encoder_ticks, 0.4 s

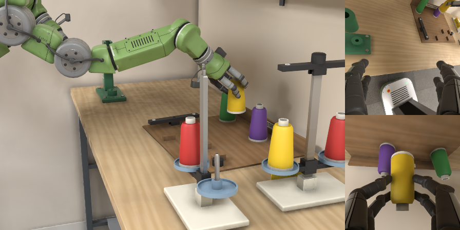R joints 19 -1 46 61 37 -74 -92, 684 -344 165, 72 1 -69, -2 100 -1, 37, tips 19 -26 146, 18 26 146, -18 25 146, -18 -25 146. L joints 39 -40 34 133 107 -150 123, 332 187 211, 45 -47 -76, -32 -88 36, 126, tips 18 74 147, 18 -74 147, -18 -74 147, -18 74 147. Torso joints 763. Base. Camera -117 -1440 516, 45 84 -31, 88 -47 -1
2267,2040,2574,2738,2464,1210,1002,37,19,-26,146,18,26,146,-18,25,146,-18,-25,146,2486,1588,2433,3559,3266,344,3450,126,18,74,147,18,-74,147,-18,-74,147,-18,74,147,763,0,0,2048

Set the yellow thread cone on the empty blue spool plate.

2392,1947,2685,2829,2596,1035,982,22,18,-15,143,18,12,142,-18,12,142,-18,-12,142,2485,1589,2432,3559,3264,345,3450,126,18,74,147,18,-74,147,-18,-74,147,-18,74,147,763,0,0,2048
